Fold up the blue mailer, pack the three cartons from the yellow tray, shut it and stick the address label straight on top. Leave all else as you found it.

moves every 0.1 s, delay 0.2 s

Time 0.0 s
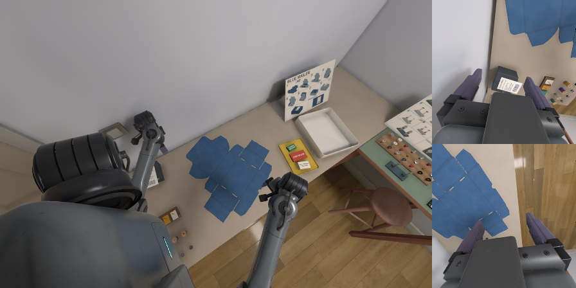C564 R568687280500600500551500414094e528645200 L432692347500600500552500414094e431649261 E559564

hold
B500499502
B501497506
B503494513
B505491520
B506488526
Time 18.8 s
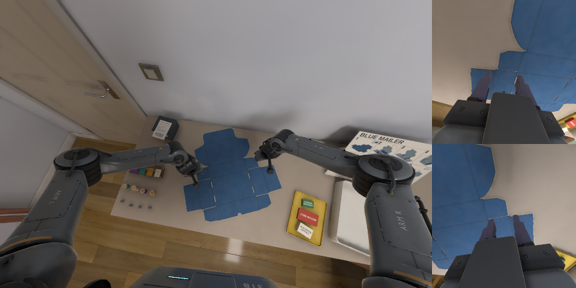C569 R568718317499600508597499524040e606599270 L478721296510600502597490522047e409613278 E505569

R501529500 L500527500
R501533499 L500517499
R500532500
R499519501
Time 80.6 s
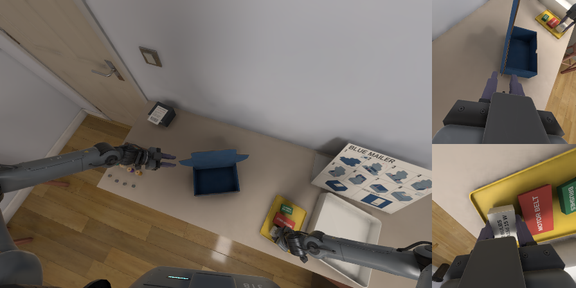C569 R586736220500600500566500575046e637608219 L454693305573568505510496401029e373587261 E505569

R473482536500486500500
R472485540499484500500
R471486541499484500500
R471485542500484500500
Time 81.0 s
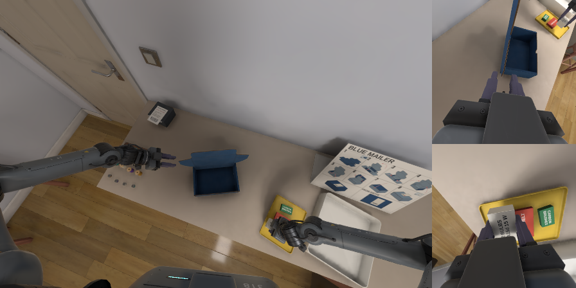C569 R577725232500600500552500585046e638604224 L454693305573568505510496401029e373587261 E505569

R471486542500484500500
R471487541500484500500e476506539
R469488540500485500500 Le501498503
R467490539500486500500
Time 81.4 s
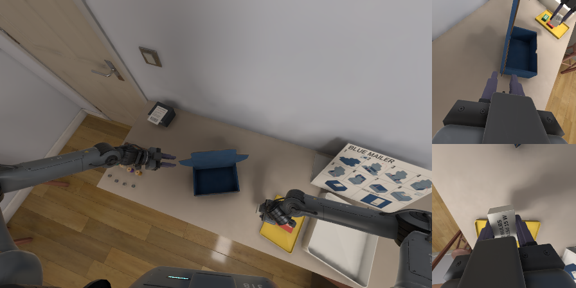C569 R564719250500600500530500595046e630608238 L454693305573568505510496401029e373587261 E505569

R464494537500488499500
R461498534500490499500
R459500532500491500500
R459501532500492500500
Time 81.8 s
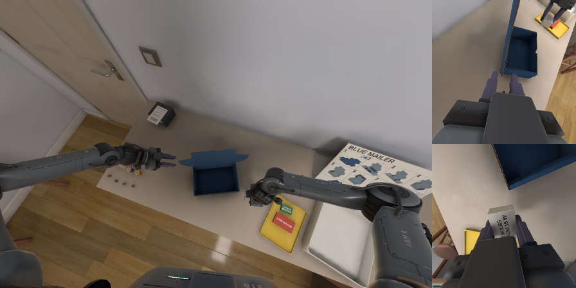C569 R549715267500600500510500599046e617611254 L454693305573568505510496401029e373586261 E505569

R459501532500492500500e457503525
R459502531500492500500e457501523
R466508527500493500500e461503516
R474516521501495500500e467506508
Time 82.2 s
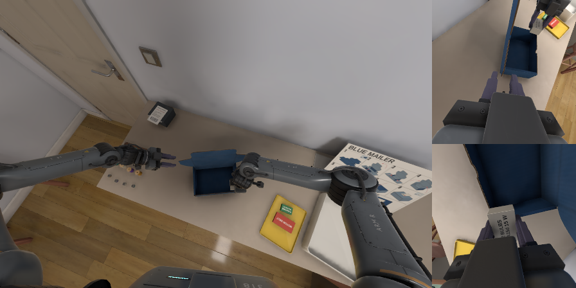C569 R531716281500600500497500600046e598614266 L454693305573568505510496401029e373586261 E505569

R485528511501497501500e475510500
R494538503
R500541500
R501537500500500500500
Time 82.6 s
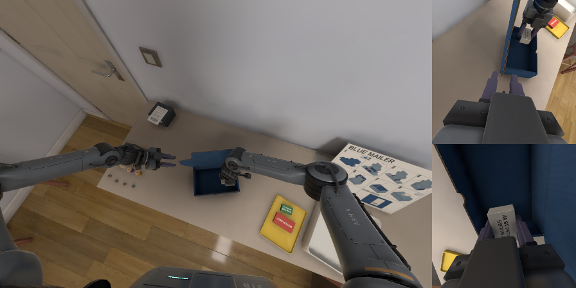C569 R521725289500600500490500600046e583616270 L454693305573568505510496401029e373586261 E505569

R501528500
R500519500500500500515
R501509500
hold
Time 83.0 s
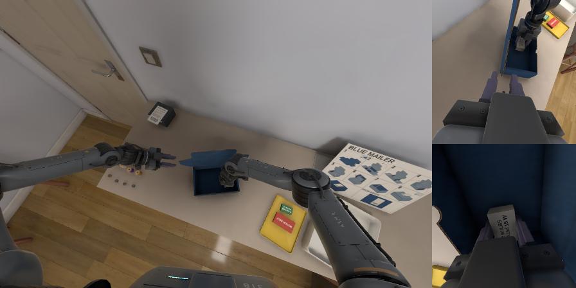C569 R521740289500600499490501600046e576623267 L454693305573568505510496401029e373586261 E505569

R500500500
hold
hold
hold
hold
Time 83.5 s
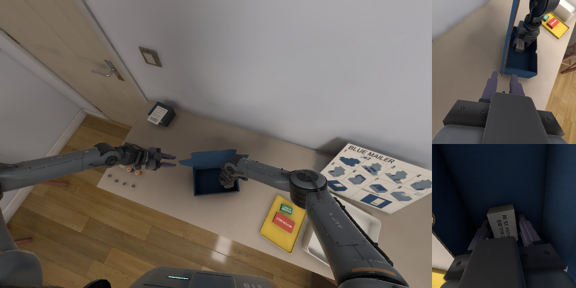C569 R521741289500600500490500600061e574624266 L454693305573568505510496401029e373586261 E505569

R501478500
R501457499
R507453499501501500500e527480511
R513461493500503500508
R525474485499506500500
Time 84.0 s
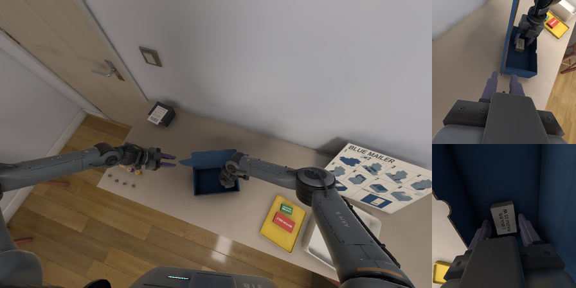C569 R521732288500600500490500600061e580621268 L454693305573568505510496401029e373586261 E505569

R536485480500508500500
R543492476500510499500
R545495474499511499500
R544498473499510500500
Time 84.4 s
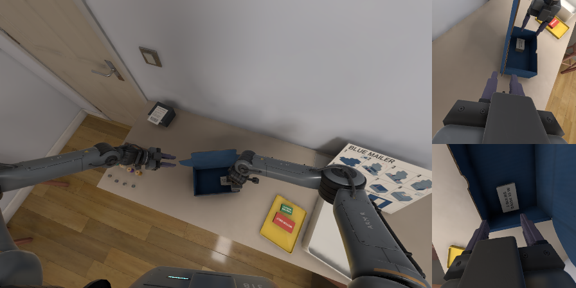C569 R531720283500600500498500600069e595615267 L454693305573568505510496401029e373586261 E505569

R543501472500510500500e541490473
R541504469500510500500e537490472
R538507467500510500500e534492469
R537509465500510500500e532492467
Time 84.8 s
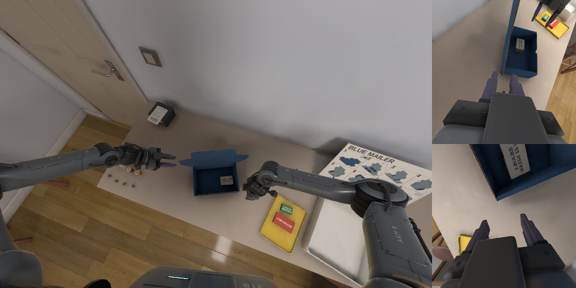C569 R551719271500600500514500599069e614612256 L454693305573568505510496401029e373586261 E505569

R538509465500510500500
R538509466500510500500
R537509465500510500500
R537509465500510500500
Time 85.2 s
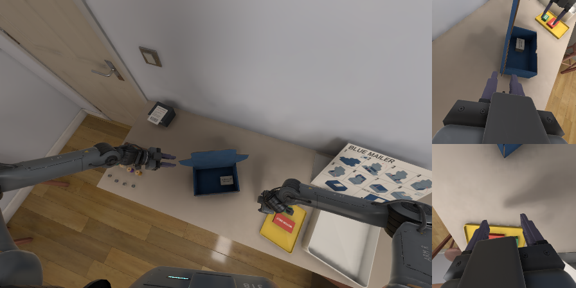C569 R568722256500600500529500596069e628608242 L454693305573568505510496401029e373586261 E505569

R538509466500510500500
R537509466500510500500
R535510469500509500500
R529516483500506500500e505495489
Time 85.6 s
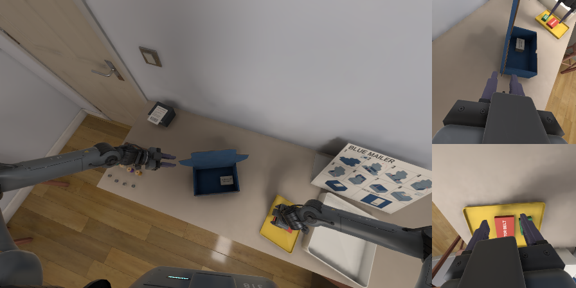C569 R584726241500600500544500590069e638602227 L454693305573568505510496401029e373586261 E505569

R520520498500504501500e499502501
R509513504
R503504501500500500500
hold
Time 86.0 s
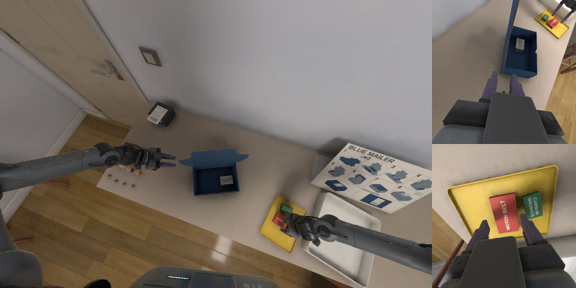C569 R597733233500600500553500585069e640600221 L454693305573568505510496401029e373586261 E505569

hold
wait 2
R499500500
hold
hold
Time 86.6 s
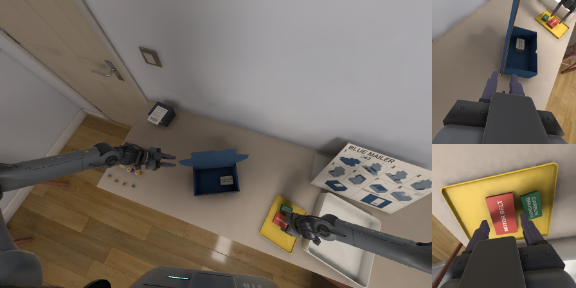C569 R598734234500600500553500585069e640601221 L454693305573568505510496401029e373586261 E505569

hold
Re500501496
Re501503489
Re501504485
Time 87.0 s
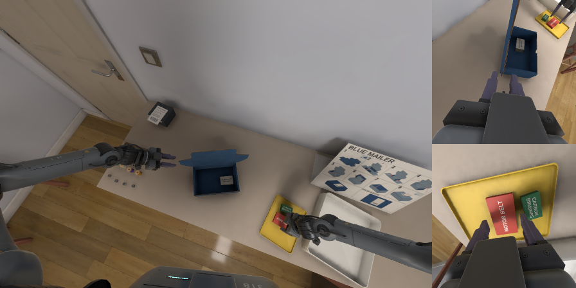C569 R597734234500600500553500585069e640601221 L454693305573568505510496401029e373586261 E505569

Re500505484
Re500505484
R500500500e500505485
Re499504485
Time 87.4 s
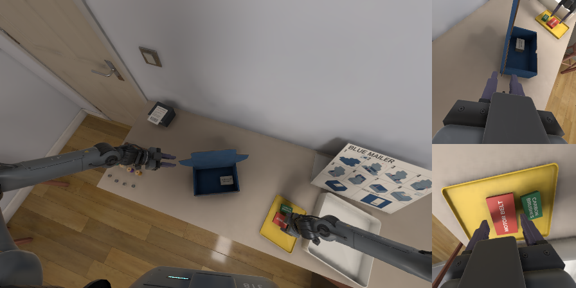C569 R597734234500600500553500585069e640602215 L454693305573568505510496401029e373586261 E505569

Re498505485
Re498505485
Re498505485
Re497506485
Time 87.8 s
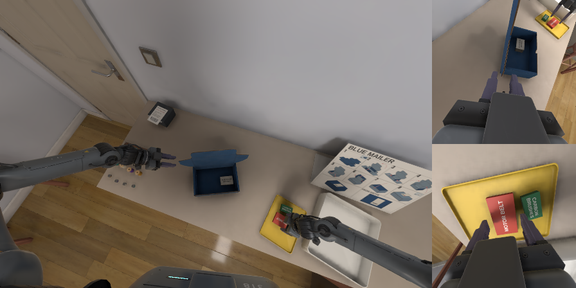C569 R597734234500600500553500585069e640604209 L454693305573568505510496401029e373586261 E505569

Re497506485
Re496506484
hold
Re498502494
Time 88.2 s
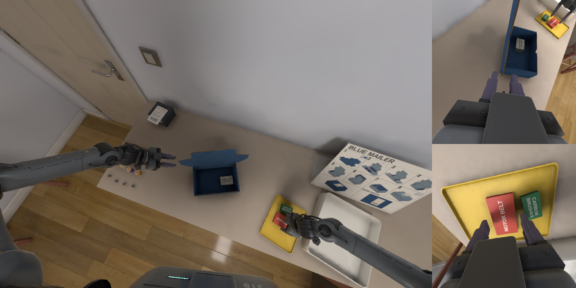C569 R598733233500600500553500585069e639607202 L454693305573568505510496401029e373586261 E505569

hold
hold
hold
hold
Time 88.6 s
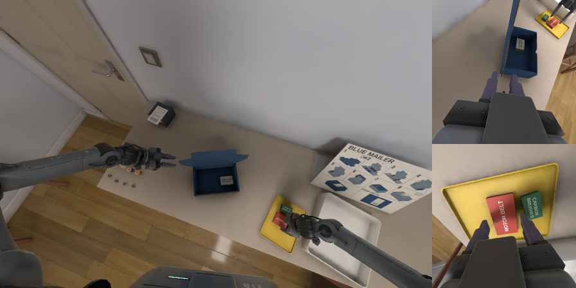C569 R597734233500600500553500585069e638608199 L454693305573568505510496401029e373586261 E505569

R500507499
R500514499
R499517499
R500516500
R500510500
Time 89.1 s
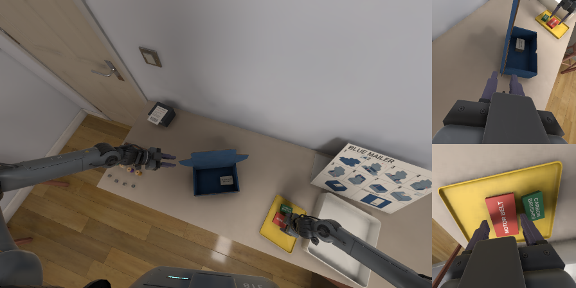C569 R597737233500600500553500585069e637610199 L454693305573568505510496401029e373586261 E505569

hold
hold
R500500500500499500496
R500500500
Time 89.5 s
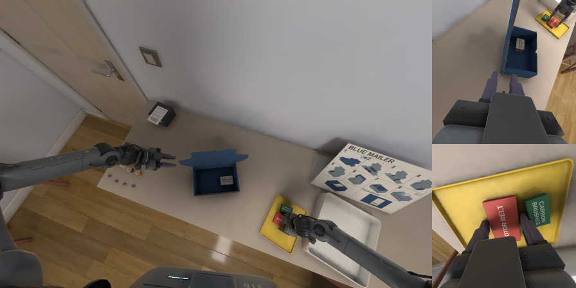C569 R597741233500600500553500585069e635613199 L454693305573568505510496401029e373586261 E505569

hold
hold
R500500500500500500496
hold
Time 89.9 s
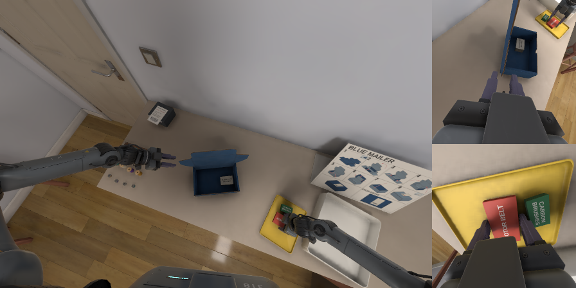C569 R597741233500600500552500585065e635613199 L454693305573568505510496401029e373586261 E505569

R500500500500500500496
hold
R500500500500500500496
hold
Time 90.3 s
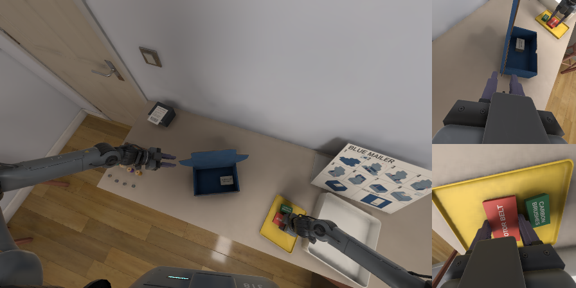C569 R598741233500600500552500585059e635613199 L454693305573568505510496401029e373586261 E505569

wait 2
R499482501
R496466504500499500500
R488466512500496500500
R476475521500492500500
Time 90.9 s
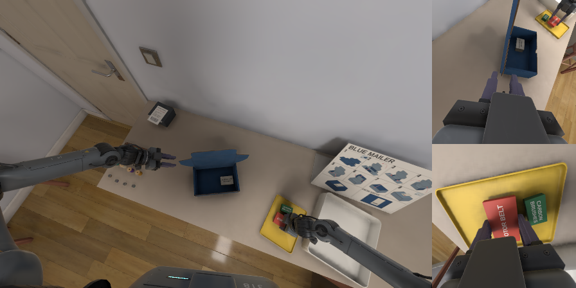C569 R597736234500600500552500585058e636611199 L454693305573568505510496401029e373586261 E505569

R467482529500489500500
R464485532500488500500
R463486534500487500500
R463486534500487500500
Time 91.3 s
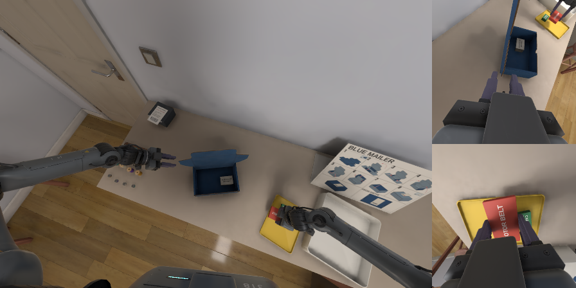C569 R586725243500600500540500591058e637611202 L454693305573568505510496401029e373586261 E505569

R463486533500487500500
R463486533500488499500
R461488531499489499500
R459490528499490500500
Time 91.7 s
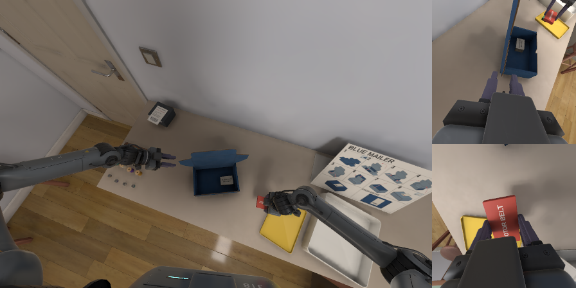C569 R570719258500600500521500598058e628622213 L454693305573568505510496401029e373586261 E505569

R456494523500492500500e469515538
R453498519500494500500e470507545
R451500517500495500500e468500548
R451500516500495500500e466496548
